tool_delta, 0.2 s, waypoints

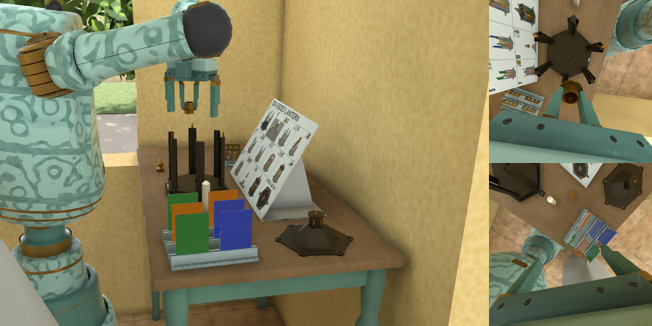R -118 232 1180, 1 100 0, 89 -1 -46, 110. L -165 288 1550, -1 100 1, -99 0 -16, 29. Base. Camera 1336, 1 29 96, 100 -2 0

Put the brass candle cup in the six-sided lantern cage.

R500500500500500500500 L540484513501501473471 B500500500
